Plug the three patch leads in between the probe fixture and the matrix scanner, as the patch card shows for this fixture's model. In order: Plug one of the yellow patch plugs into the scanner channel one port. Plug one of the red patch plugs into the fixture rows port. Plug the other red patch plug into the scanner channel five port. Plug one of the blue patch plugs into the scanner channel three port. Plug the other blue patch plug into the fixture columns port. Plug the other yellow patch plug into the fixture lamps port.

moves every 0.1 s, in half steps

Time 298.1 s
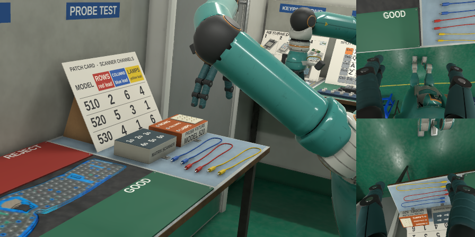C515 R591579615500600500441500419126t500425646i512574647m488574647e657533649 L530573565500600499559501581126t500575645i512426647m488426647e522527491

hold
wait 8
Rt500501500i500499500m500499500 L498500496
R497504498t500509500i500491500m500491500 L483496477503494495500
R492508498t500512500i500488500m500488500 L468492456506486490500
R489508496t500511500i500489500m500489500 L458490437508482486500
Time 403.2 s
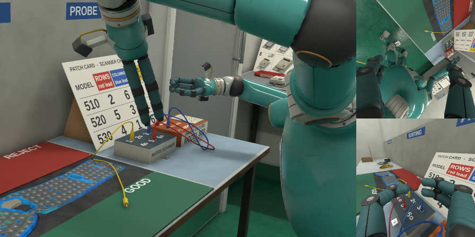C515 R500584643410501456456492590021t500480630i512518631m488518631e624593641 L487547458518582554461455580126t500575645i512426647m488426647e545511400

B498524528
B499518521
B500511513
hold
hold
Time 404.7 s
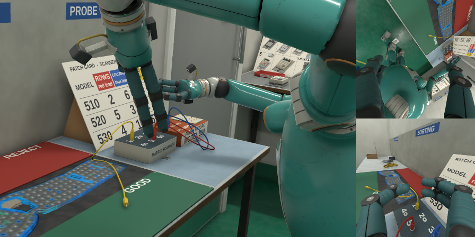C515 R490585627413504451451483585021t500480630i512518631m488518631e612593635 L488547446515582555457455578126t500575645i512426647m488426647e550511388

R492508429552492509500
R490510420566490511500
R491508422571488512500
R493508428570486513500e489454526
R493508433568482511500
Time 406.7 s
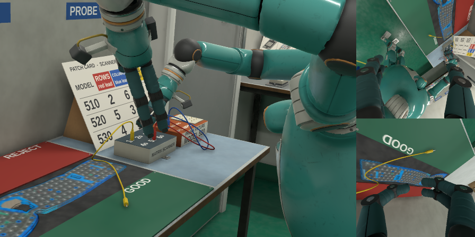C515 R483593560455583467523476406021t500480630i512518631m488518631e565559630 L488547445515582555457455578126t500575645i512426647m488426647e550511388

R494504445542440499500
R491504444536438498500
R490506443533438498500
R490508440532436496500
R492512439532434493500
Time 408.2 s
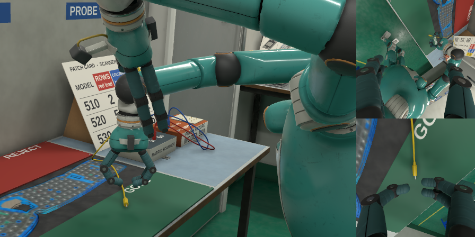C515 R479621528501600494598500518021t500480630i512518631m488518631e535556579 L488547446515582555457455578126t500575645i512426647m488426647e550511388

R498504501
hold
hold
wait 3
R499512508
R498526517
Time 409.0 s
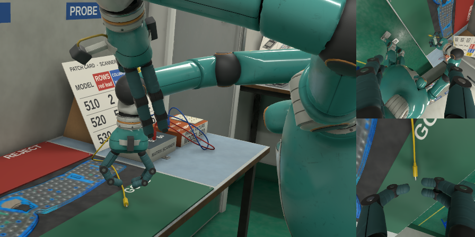C515 R479622529501600494598500518021t500480630i512518631m488518631e535556580 L488546445515582555457455578126t500575645i512426647m488426647e550511388

R496534518
R496538518
R497534512
R499528506
R500522503
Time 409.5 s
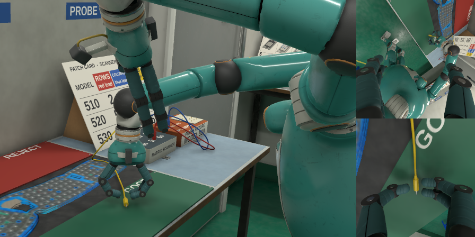C515 R478631533501600494598500518021t500480630i512518631m488518631e536561580 L488547445515582555457455578126t500575645i512426647m488426647e550511388

R500518503
R501514502
R500510500
hold
R500502500
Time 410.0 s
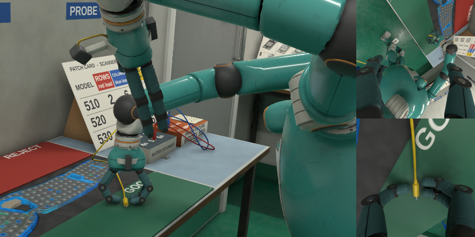C515 R478634533501600494598500518021t500480630i512518631m488518631e537563580 L488547445515582555457455578126t500575645i512426647m488426647e550511388

hold
hold
Rt500501499
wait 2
Rt500505500i500495500m500495500
hold
Ri500495500m500495500
Rt500503500i500495500m500495500
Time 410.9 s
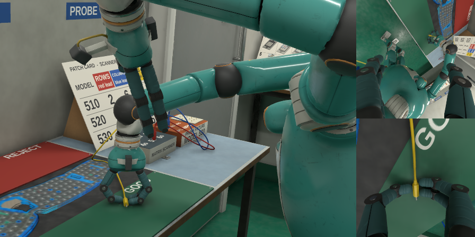C515 R478634533501600494598500518011t500486629i512513630m488513631e537563580 L488547445515582555457455578126t500575645i512426647m488426647e550511388

Rt500503500i500495500m500495500
Rt500503500i500495500m500495500
Rt500499500i500499500m500499500
Rt500502498i500498499m500497498
Rt500506495i500496497m500495496
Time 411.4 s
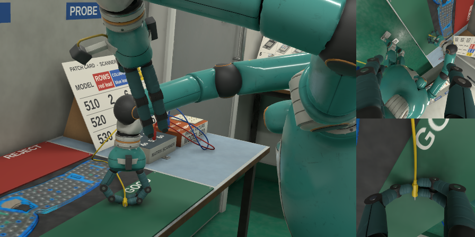C515 R478634533501600494598500518008t500486629i512510631m488510631e537563580 L488547445515582555457455578126t500575645i512426647m488426647e550511388

Rt500509494i500494496m500493496
R500484500498504501500t500508495
R500454500498508501500t500508496i500493497m500493497
R500422503496524505500
R502396506493548510500e504446559
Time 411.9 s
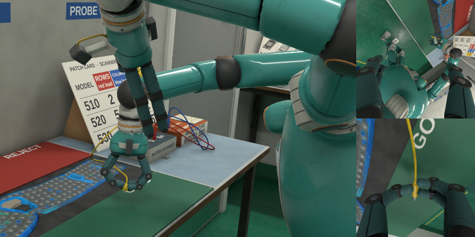C515 R478622533497600492600504504005t500488628i512510630m488510630e537559584 L488547445515582555457455578126t500575645i512426647m488426647e550511388

R505386516488564514500t500508496e512442573
R510394527486570515500
R516412541486572515500
R519430556485572514500
R521448564480570513500
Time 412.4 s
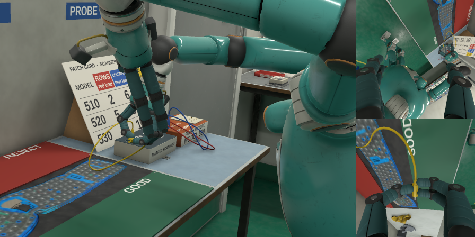C515 R481596544475596487579513440005t500488629i512510630m488510630e543547606 L488547445515582555457455578126t500575645i512426647m488426647e550511388

R523462570474570512500
R525476574471570512500
R524484572471568512500
R526490571468566511500
R525494571466564511500e577518567
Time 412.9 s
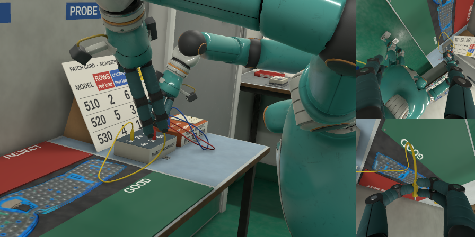C515 R487591564454587483526495404005t500488629i512510630m488510630e561550628 L488547445515582555457455578126t500575645i512426647m488426647e550511388

R523496570460562510500e582520559
R521496569457560510500
R523496568454560509500
R523496568454560509500
R522496566454556509500
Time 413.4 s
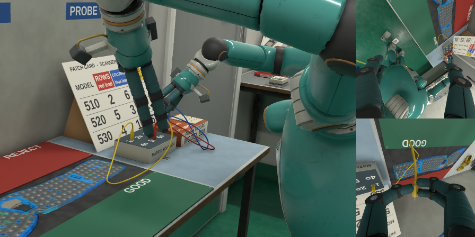C515 R493589584436574480474454415005t500488629i512510630m488510630e584556642 L488547445515582555457455578126t500575645i512426647m488426647e550511388

R522496566449552508500
R521498569446550508500
R521498569443548508500
R522498569442548509500
R521498569442548509500
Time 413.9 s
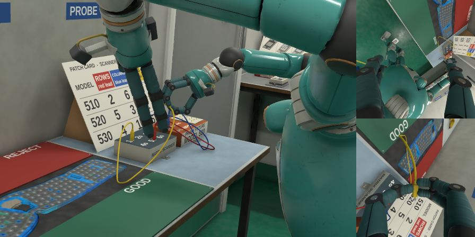C515 R499587603421557478450419470005t500488629i512510630m488510630e610561648 L488547445515582555457455578126t500575645i512426647m488426647e550511388

R521498569440544507500
R520500570438536507500
R519500573433532507500
R521500574433532507500
R519502576433530507500e550512490
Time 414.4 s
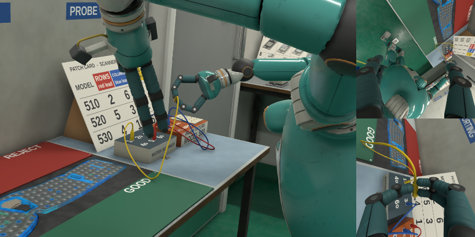C515 R504587623411538476456419539005t500488629i512510630m488510630e629560647 L488547445515582555457455578126t500575645i512426647m488426647e550511388

R519502578433528507500e546554481
R519502583432526506500e536592468
R521502589429520505500e523606460
R522504596428514507500e504598459
R522512603426514508500e489580466
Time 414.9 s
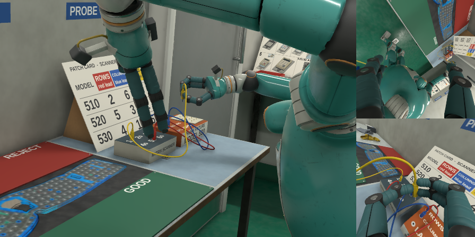C515 R510587649404516476471463588005t500488629i512510630m488510630e637582639 L488547445515582555457455578126t500575645i512426647m488426647e550511388

R513532588434514509500
R499580556446510505500
R487596522465506504500
R483586500
R487560492497502500500
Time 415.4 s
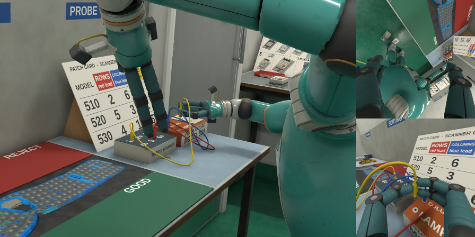C515 R509607659403504478478495597005t500488629i512510630m488510630e628600629 L488547446515582555457455578126t500575645i512426647m488426647e550511388

R492536493
R498520497
hold
R500502500
hold
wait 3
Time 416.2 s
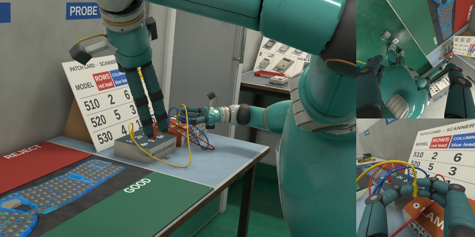C515 R508611658402505479478495598005t500488629i512510630m488510630e626603627 L488547445515582555457455578126t500575645i512426647m488426647e550511388

hold
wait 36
R500504500501500502500
R501508502502500503500t500512493i500490494m500489494
R502512503504500505500t500513492i500489494m500488494
R502514503504500505500
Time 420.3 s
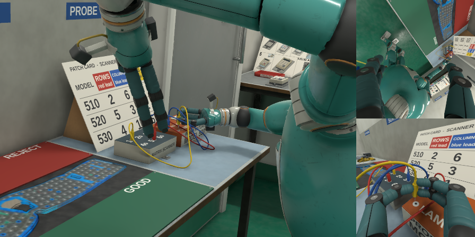C515 R508613659402503479479493597005t500488629i512510630m488510630e625604626 L488547445515582555457455578126t500575645i512426647m488426647e550511388

R501516502502500503500
R501514502
R501512502
R500510500
hold
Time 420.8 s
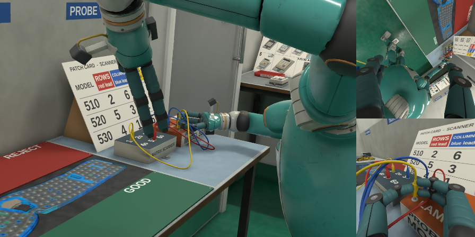C515 R509616659402502479479492597004t500488629i512509631m488509631e624606624 L488546445515582555457455578126t500575645i512426647m488426647e550511388

hold
hold
R500508500
R502512499
R502516499
R502516499
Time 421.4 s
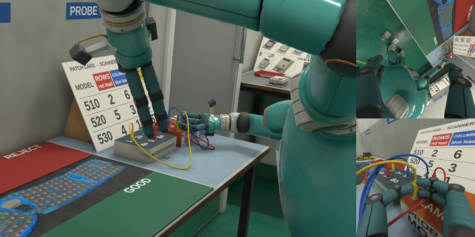C515 R509617659402501479479492597004t500488629i512509631m488509631e623606624 L488547445515582555457455578126t500575645i512426647m488426647e550511388

R502520499
R503522498
R503526498e502500499
R503530498
R504526499
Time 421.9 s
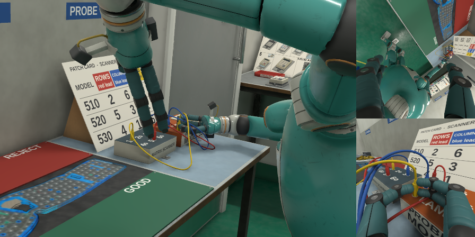C515 R509618659402501479479491597004t500488629i512509631m488510631e623606624 L488547445515582555457455578126t500575645i512426647m488426647e550511388

R506532498
R506536498
R506540498t500513492i500488493m500487493
R508546497
R500502503499500498500 L498500504
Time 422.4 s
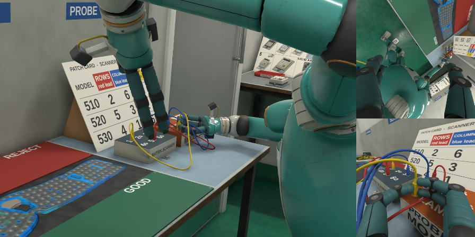C515 R509619659402500479479490597004t500489629i512510631m488510631e622606623 L489547445515582555457455578126t500575645i512426647m488426647e550511388

R498502501498500497500
hold
hold
hold
L498500501
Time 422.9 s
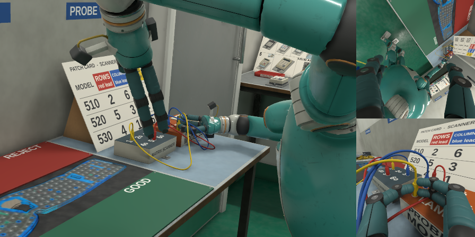C515 R509618659402501479479491597004t500489629i512510631m488509631e623606624 L488547445515582555457455578126t500575645i512426647m488426647e550511388

R500504500499500498500m500488493
Rt500508494i500493495m500493495
R500504500499500498500t500499499i500502498m500502498
Rt500493501i500508500m500508500
Rt500492501i500509500m500509500
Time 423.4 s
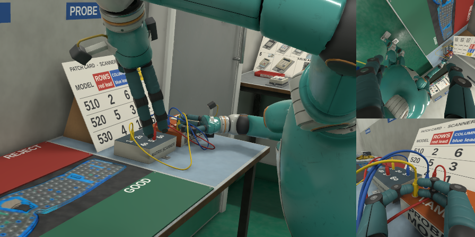C515 R509618659402502478478491597009t500487629i512512630m488512630e623606624 L488547445515582555457455578126t500575645i512426647m488426647e550511388

Rt500492501i500508500m500509500
Rt500497500i500503500
Rm500505501
R503502500
R510500503t500501500
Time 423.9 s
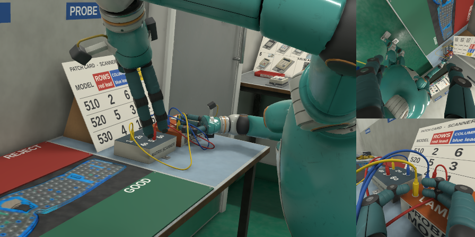C515 R509618659402502479478491597022t500480630i512519631m488520630e623606624 L488547445515582555457455578126t500575645i512426647m488426647e550511388

R519498506
R529494508
R531486512m500499500
R523470520m500498500
R514456529m500497500
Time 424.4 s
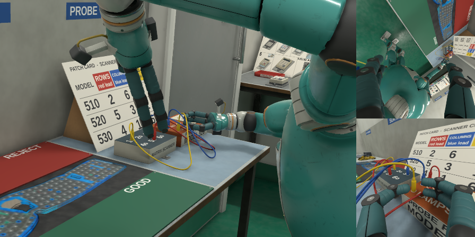C515 R516615662402502479479492597022t500481630i512519631m488520631e629604625 L488547446515582555457455578126t500575645i512426647m488426647e550511388

R516436538
R525420544e522452536
R537410542
R542412536
R536428528
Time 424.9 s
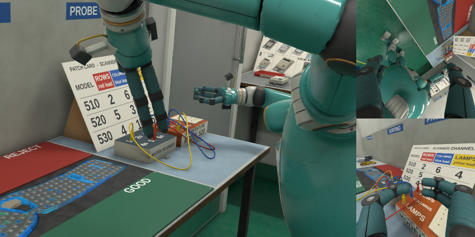C515 R523593673402502479479492597021t500481630i512519631m488518631e635592633 L488547446515582555457455578126t500575645i512426647m488426647e550511388

R527444520500500500500
R517466512
R509482508
hold
R501498502
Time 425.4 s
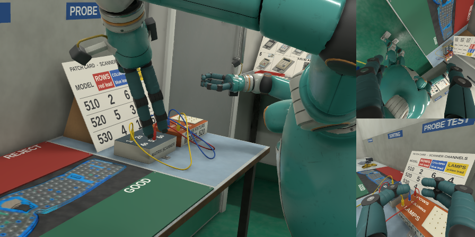C515 R528584676402502479478492597021t500481630i512519631m488518631e638587636 L488547446515582555457455578126t500575645i512426647m488426647e550511388

hold
hold
hold
hold
hold
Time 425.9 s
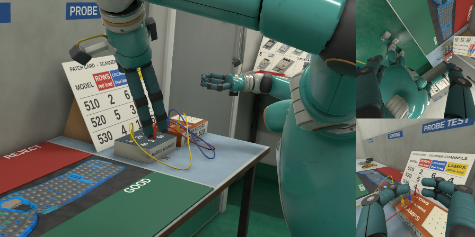C515 R528584676402502479478492597021t500481630i512519631m488518631e638588636 L488547446515582555457455578126t500575645i512426647m488426647e550511388

hold
hold
hold
hold
hold
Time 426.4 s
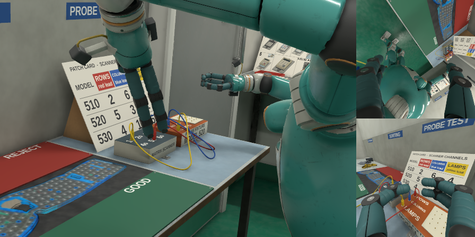C515 R528584676402502479478492597021t500481630i512519631m488518631e638588636 L488547446515582555457455578126t500575645i512426647m488426647e550511388

done
